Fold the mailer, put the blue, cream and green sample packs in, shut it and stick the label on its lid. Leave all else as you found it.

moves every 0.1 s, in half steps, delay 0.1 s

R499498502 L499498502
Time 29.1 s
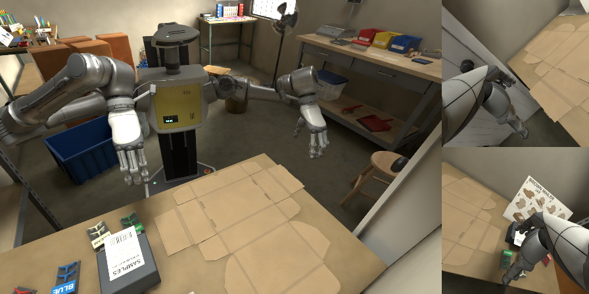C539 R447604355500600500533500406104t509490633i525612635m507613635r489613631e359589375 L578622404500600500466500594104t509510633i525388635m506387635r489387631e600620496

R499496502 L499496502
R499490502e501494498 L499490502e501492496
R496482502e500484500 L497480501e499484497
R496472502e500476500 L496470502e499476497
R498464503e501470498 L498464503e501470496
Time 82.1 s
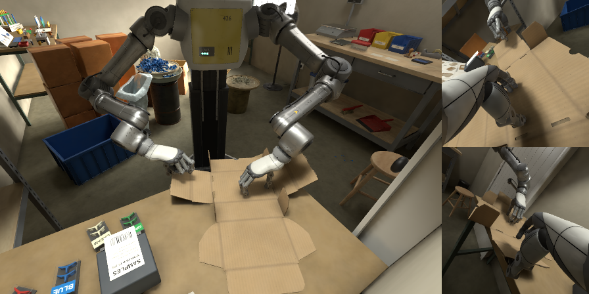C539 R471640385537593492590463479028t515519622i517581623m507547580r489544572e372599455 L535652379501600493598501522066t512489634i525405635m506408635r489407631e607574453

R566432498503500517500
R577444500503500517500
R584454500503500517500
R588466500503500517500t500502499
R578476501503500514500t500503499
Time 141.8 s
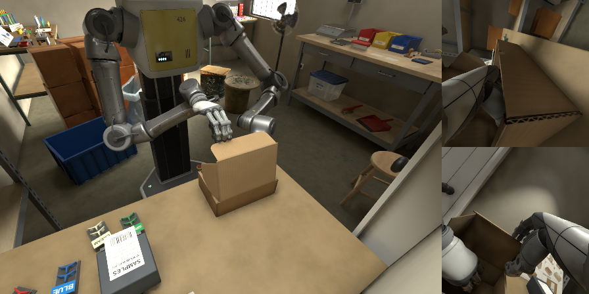C539 R502607387530575441534434433058t512510634i525584635m507585635r488590631e405630420 L527651378522578441590508543067t512490634i525408635m506408635r488407631e565605499

R522530452528500516500i500504500m499501500e528472454
R525528444518500509500i500507500m500502500e518478462 Li507498500
R510516471509498504500i500506500m500504500
R484496518507494504500i500504500m500505500
R469484544508488505500i500502500 Li507498501
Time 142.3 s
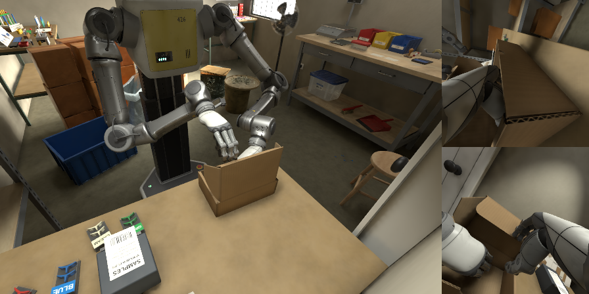C539 R506613379523587456541451423063t512510634i525591635m507588635r488591631e408626413 L527651377522578441590508543067t512490634i525408635m506408635r488407631e565605499

R469488540512482508500e487510516
R472494532515478510500i500499500
R472496527517478511500
R479498522513484509500
R489498510507492504500
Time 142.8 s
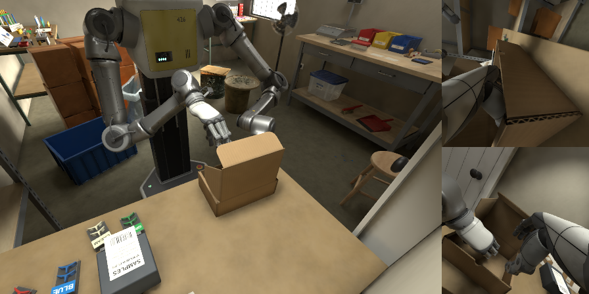C539 R498611390522593471557464427064t512510634i525591635m507591635r488591631e404628415 L526651378522578441590508543066t512490634i525408635m506408635r488407631e565605499

hold
hold
hold
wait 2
R497500498
hold
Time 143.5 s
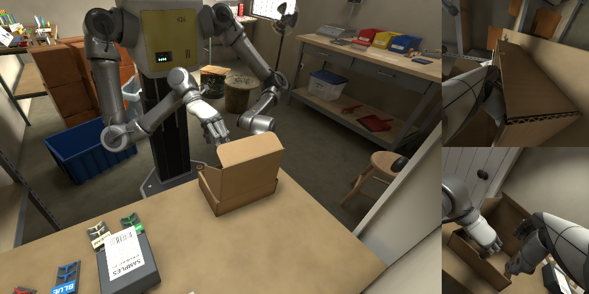C539 R498611390521594474559466427064t512510634i525591635m507591635r488591631e404628415 L526651378522578441590508543066t512490634i525408636m506408635r488407631e565605499

hold
R498500499
hold
R494502494501502498500t500499500i500501500m500501500r500501500 L498512506
R472506474502516494500 L492476516
R446508455502528489500 L483434530
R432508446503534488500r500501500e453510517 L477404535i499501500
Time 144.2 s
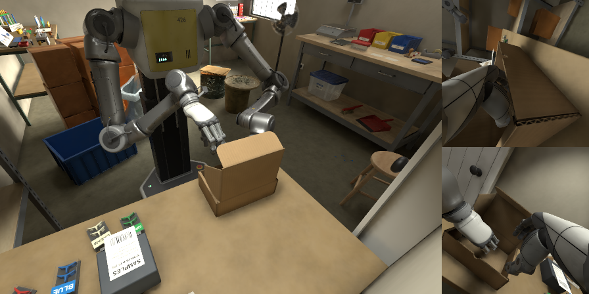C539 R492613384522594473550465421066t512510634i525592635m507591635r488592631e399629417 L525645380523579442590506544067t512490634i532406636m506408635r488407631e567604501

R431510445504536486500e456508516 L477400542i494502500
R434512445504536486500e464508519 L485414555504498505500
R435512443505536489500e468508520 L497430567508498513500t500498500i496500499m500502500r500502500
R435512443504536491500e472506517 L524444561512500522500t501495500i498502499m500505500r500505500
R435512443503536488500e476506518 L552452548516500530500i499504500m500505500r500505500
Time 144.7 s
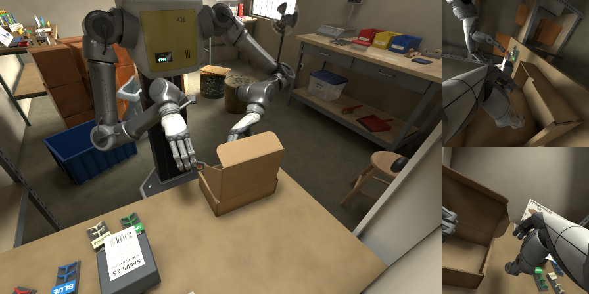C539 R474616369524592470516465408066t512510634i525592635m507592635r488593631e389632422 L524624395517583447589511544064t512489634i525408635m506410635r488409631e576593510

R436512444503536488500e480506516 L565456540519500534500i500506500e554410542
R435512443503536488500e486504515 L566454538519500534500t500491499i500506500m500502499
R435512443503536488500e490502512 L567454539519498534500t500499500i500501500m500501500
R434512445505536489500e495502508 L567454539517498535500i500500501
R435510443505536489500e498500503 L566456538517500535500i500499500
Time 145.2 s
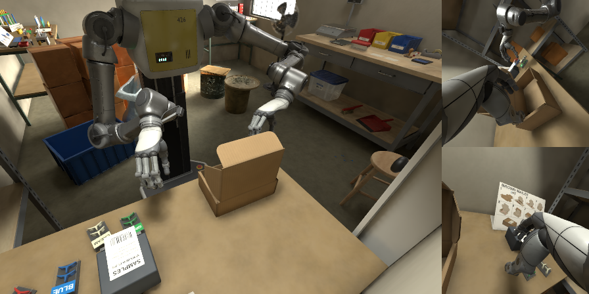C539 R456619353525591466481470407066t512510634i525592635m507592635r488593631e385633426 L542613406490592461582530548054t513483634i525413636m506413635r488412631e587571521

R435512443503536488500e502500501 L565454533516500534500
R435512443503536488500e503500499 L560456518513504535500
R433512442505536489500e506498494 L553458499509508534500
R433512442505536489500e509496489 L542460472501514534500
R435512443503538488500e512496486 L532464451495518533500
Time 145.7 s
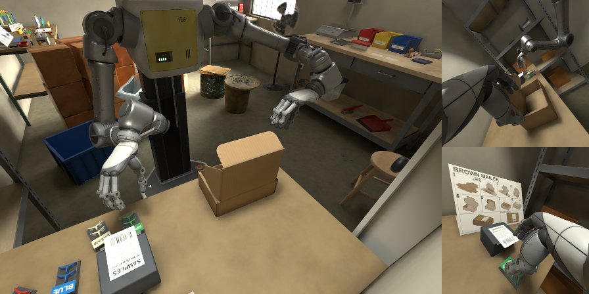C539 R439622338523590462449478417066t512510634i525592635m507592635r488593631e385633426 L557602408459586470572551547055t513485634i525413635m506414635r488412631e587571518

R435512443503538488500 L521470435490520529500
R435512443505536489500 L514472423487520527500
R435514443505536489500 L511474421487520527500
R435514443503536488500e514488471 L508476426487520523500
R435514443503536488500e510486466 L501484455491512513500
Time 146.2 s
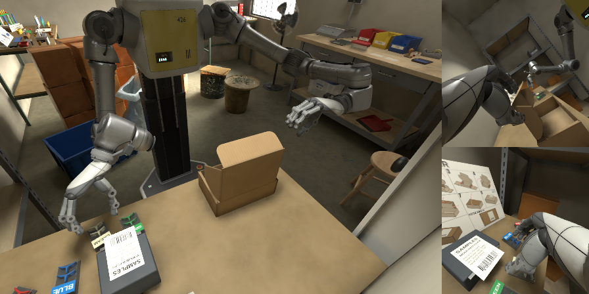C539 R421626322521589459422490439066t512510634i525592635m507592635r488593631e389631421 L561594388433568472563573527055t513485634i525413635m506414635r488412631e579576485

R434512445505536489500e514484464
R439508451504532491500e517482463 L498496503500500500500
R448508456504530491500e514482464
R465508470502520494500
R482502484499510497500
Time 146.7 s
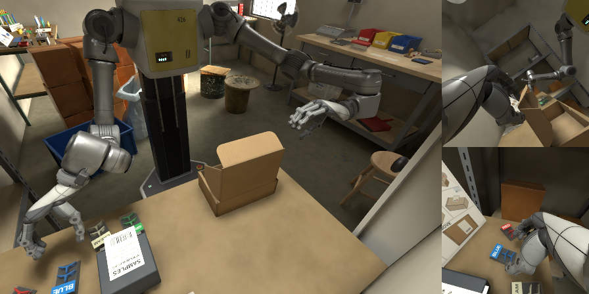C539 R406629309518589457408500462066t512510634i525592635m507592635r488593631e391627412 L560593386431567472562574525055t513485634i525413635m506414635r488412631e577575482

hold
hold
hold
hold
hold
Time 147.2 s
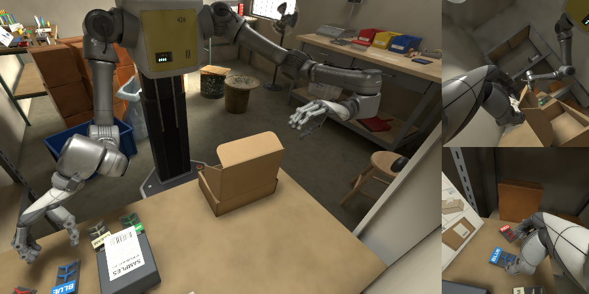C539 R405629308517588456407500463066t512510634i525592635m507592635r488593631e391627412 L560593386431567472562574525055t513485634i525413635m506414635r488412631e577575482

hold
L498496503
R499498504
hold
L498498503
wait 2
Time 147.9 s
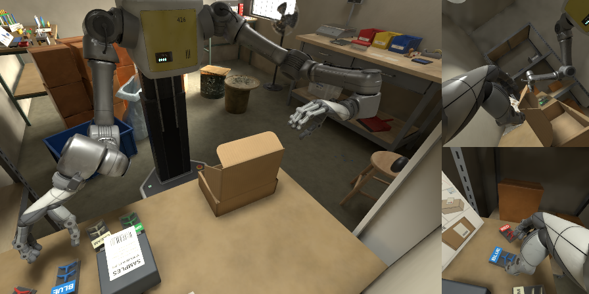C539 R406629308517588456407500463066t512510634i525592635m507592635r488593631e391627412 L560593386431567472562574525055t513485634i525413635m506414635r488412631e578575482

R502528482516498505500
R504558464528498511500
R509570461532498514500
R512570467530498513500
R507560483518500509500
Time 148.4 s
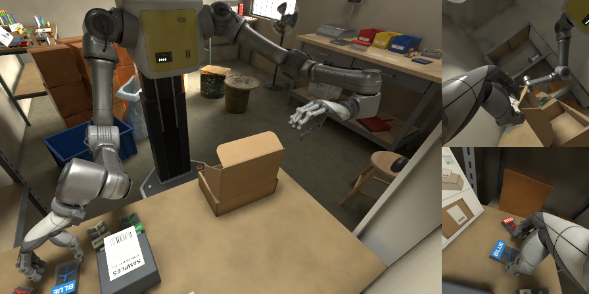C539 R407645301509597478408500462066t512510634i525592635m507592635r488593631e397620402 L560593386431567472562574525055t513485634i525413635m506414635r488412631e578575482

R501548496
R499528502500500500500
hold
hold
Rt500503500i500498500m500499500r500498500
Rt501506500i500495500m500495500r500495500
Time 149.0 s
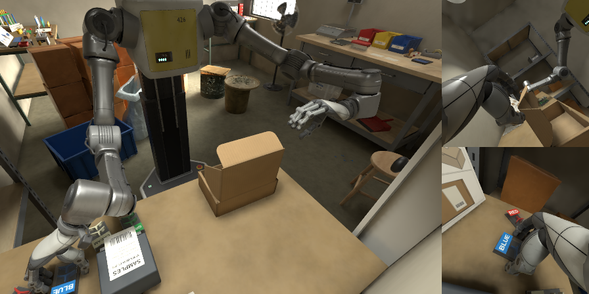C539 R407652300508598481407500462066t512510634i525592635m507592635r488593631e398620402 L560593386431567472562574525055t513485634i525413635m506414635r488412631e578575482

Ri500495500
Rt501505500i500495500m500495500r500495500
Rt501504500i500495500m500495500r500495500
Rt501504500i500495500m500495500r500495500
Ri500495500m500496500r500495500
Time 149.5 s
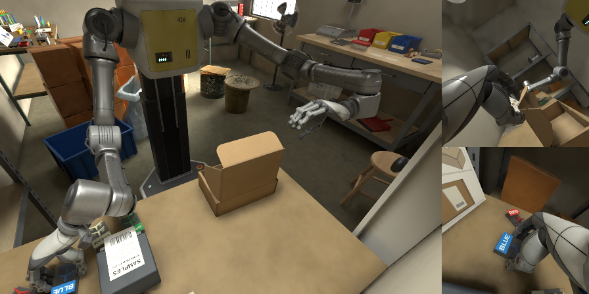C539 R407652300508598481407500462051t513517634i525584635m507584635r488585631e398620402 L560593386431567472562574525055t513485634i525413635m506414635r488412631e578575482

Rt500499500i500495500m500501500r500495500
Rt500504500i500498500m500499500r500495500
Rt501511499i500497500m500498500r500499500
Rt501517498i500495499m500496499r500499500
Rt501516498
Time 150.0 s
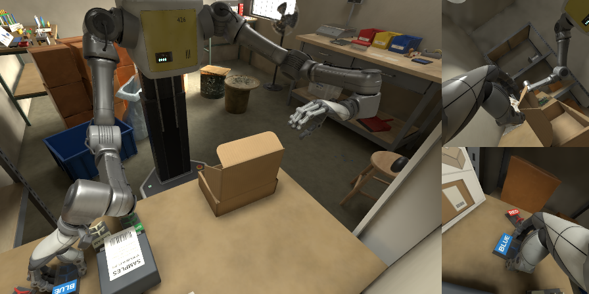C539 R407652300508598481407500462048t513517634i525582636m507583635r488582632e398620402 L560593386431567472562574525055t513485634i525413635m506414635r488412631e578575482

Rt501516498i499492499m500495499
Rt501515498i499491499
Rt501515498
R499492502t501515498r500497499
R497458505497500498500t501515497e493496493
R496418509492500495500t501515497e487496494
R491400521481498490500t501515497r500498500
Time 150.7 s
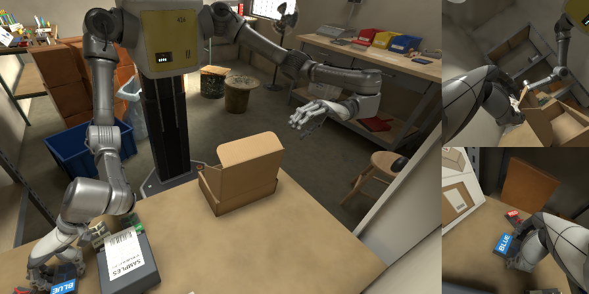C539 R407645301509597479407500462047t513518634i525582636m507582635r488582631e396620402 L560593386431567472562574525055t513485634i525413635m506414635r488412631e578575482

R493398533473496487500t501515498
R513420554476486489500t501515498
R534446568482474495500t501515498
R553472573487466501500t501515498e482528550
R562490574494464506500t501515498e482524546
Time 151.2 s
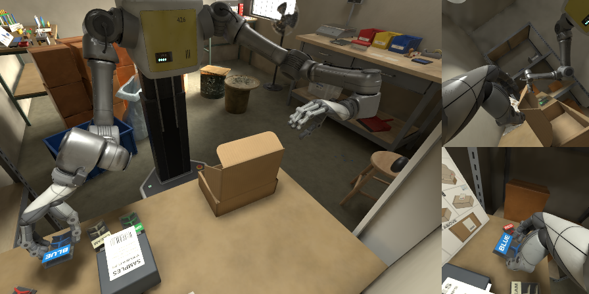C539 R412624313521590462414498449047t513518634i525582636m507582635r488582631e391628414 L560593386431567472562574525055t513485634i525413635m506414635r488412631e578575482

R563498572497462508500t501515498e486520543
R563500572497462508500t501515498e489518543
R563500575497462508500t501515498e488516540
R563500575498462506500t501515498e489514536
R564500573498462506500t501515498e489512531
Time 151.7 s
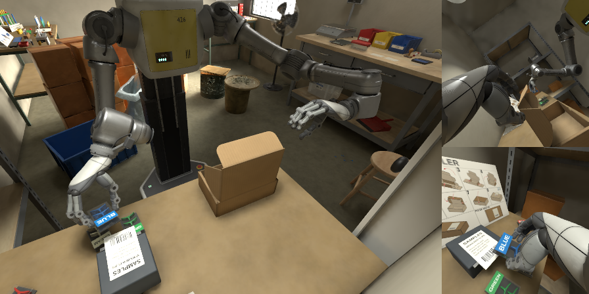C539 R430624332526591467437490423047t513518634i525582636m507582635r488582631e387633425 L560593386431567472562574525055t513485634i525413635m506414635r488412631e577575482

R564500573498462506500t501515498e490510527
R564500573497460508500t501515498e490508522
R564500573497460508500t501515498e492506519
R563498572498462506500t501515498e495504516
R563498572498462506500t501516498e497502512
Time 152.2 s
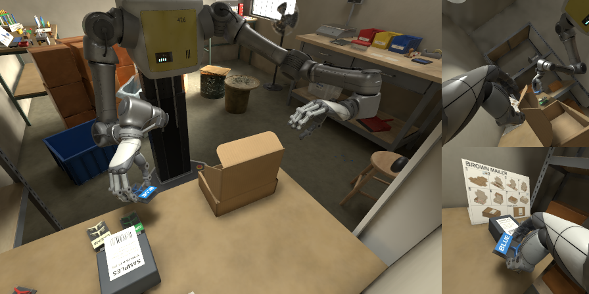C539 R449624352529592474469484406047t513518634i525582636m507582635r488582631e385635432 L560593386431567472562574525055t513485634i525413635m506414635r488412631e577575482

R564500573498462506500t501516498e500502507
R567500573498462506500t501515498e505502503
R573500572498462506500t501515497e516500498
R581498570498462506500t501515497e527500491
R589498565498466506500t500515497e542500487
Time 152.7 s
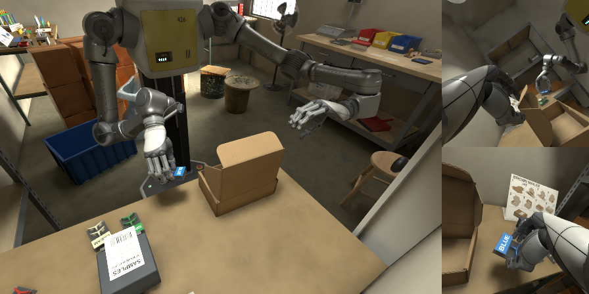C539 R468624371530594482504480402047t513518634i525582636m507582635r488582631e388635433 L560593386431567472562574525055t513485634i525413635m506414635r488412631e577575482

R596500558498472506500t500515498e554496480
R600500551498476503500t500515498e553486456
R602498545499478502500t500515498e556480448
R601498542501478503500t500516498e561474444
R602498545501480503500t500516498e563466436
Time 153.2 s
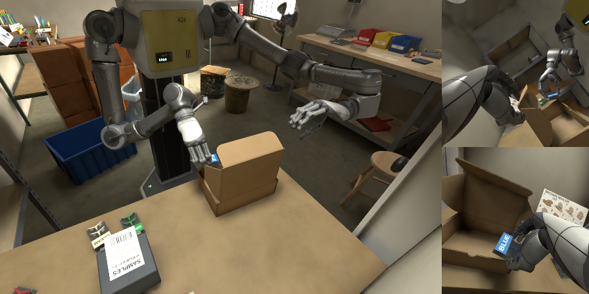C539 R495624385529595487528479406047t513518634i525582636m507582635r488582631e403631422 L561593386431567472562574525055t513485634i525413635m506414635r488412631e577575482

R602500545501480503500t500515498e564454425
R598502536501480503500t500515497e564454435
R589512510501484503500t500515497e557454442
R575526484503490502500t500516497e541456448
R549546465509494504500t500515498e521472468
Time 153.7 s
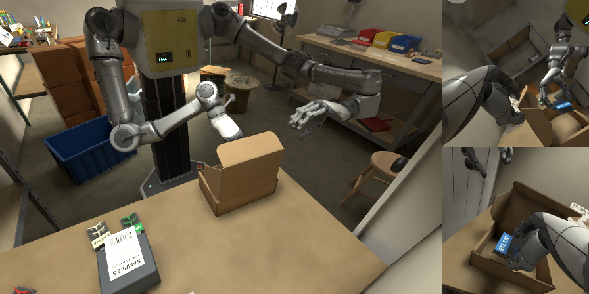C539 R522627392526596491543480412047t513518634i525582636m507582635r488582631e418619405 L561593386431567472562574525055t513485634i525413635m506414635r488412631e577575482

R527562463514498504500t500515498e506490487
R513574470516500505500t500515498
R505576482517500507500t500516498 L496496502
R504566491516500505500t500516498
R502550494511500505500t500516498
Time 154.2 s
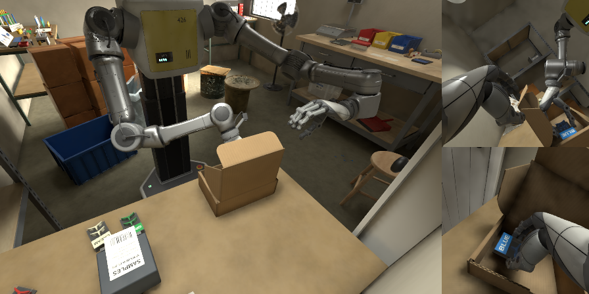C539 R528645385520598505545495411047t513518634i525582636m507582635r488582631e420619405 L561593386431567472562574525055t513485634i525413635m506414635r488412631e578575482

R497528498506500502500t500515497
R496508499503500499500t500515497
Rt500515497
Rt500515498
Rt500515498
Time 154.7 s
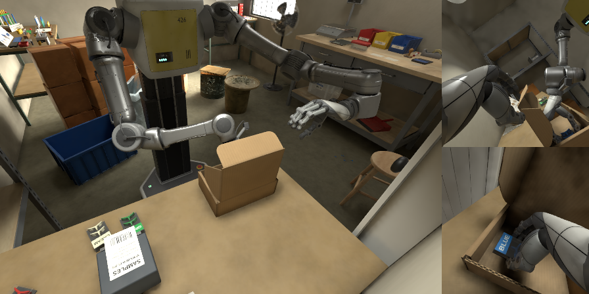C539 R528651384519598509545500411047t513518634i525582636m507582635r488582631e419619406 L561593386431567472562574525055t513485634i525413635m506414635r488412631e578575482

Rt500515498
Rt500508499i500496499m500498500r500499500
Rt500500499i500500501m500499500r500500501
Rt500499500i500501500m500501500r500501500
hold
Rt500500501i500501499m500501499r500501499
Rt500499500i500502500m500502500r500502500
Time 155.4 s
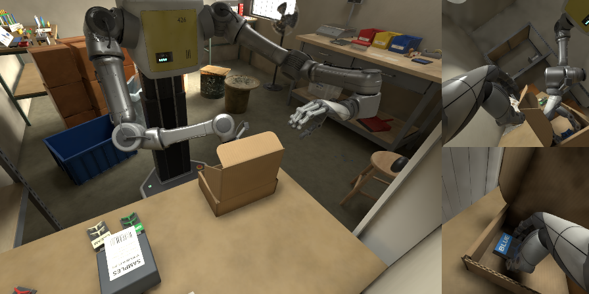C539 R528651384519598509545500411051t513516634i525583636m507583635r488583632e419619406 L561593386431567472562574525055t513485634i525413635m506414635r488412631e578575482

Rt499496500i500505500m500505500r500506500
Rt499494499i500508500m500507500r500508500
Rt499496500i500506500m500506500
hold
hold
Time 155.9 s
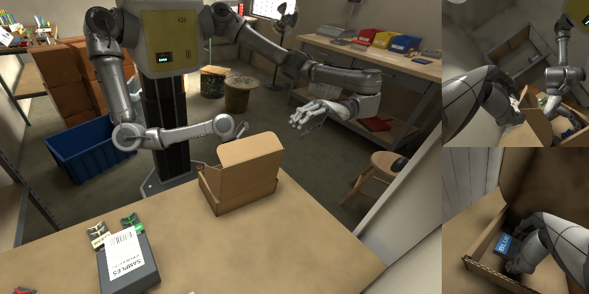C539 R528651385519598509545500411064t512511634i525591636m507591635r488591631e419619406 L561593386431567472562574525055t513485634i525413635m506414635r488412631e578575482

hold
R498478503497500498500
R496440507489500495500e502488487
R491412513482500491500e501488484
R486402522479500489500e500492488
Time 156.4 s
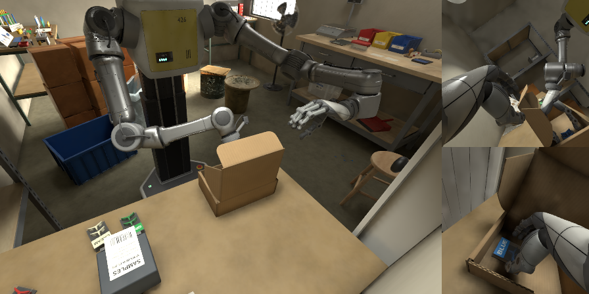C539 R528640386522597502545491411064t512511634i525591636m507591635r488592631e419618404 L561593386431567472562574525055t513485634i525413635m506414635r488412631e578575482

R473410537481502490500e498500496
R455428554487504494500e491508506
R434454543491508496500
R413478505492516497500
R401494476495522497500
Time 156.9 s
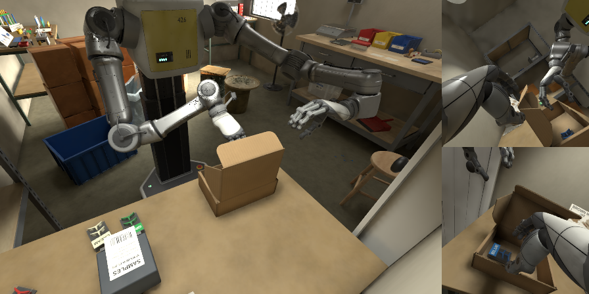C539 R514623393528595487538477410064t512511634i525591636m507591635r488592631e412621406 L561593387431567472562575525055t513485634i525413635m506414635r488412631e578575482

R400500463497522498500e426512499
R399502460496524499500e426506497
R400502459494524498500e425506501
R402502460495524497500e425506506
R402502460497526498500e425502508
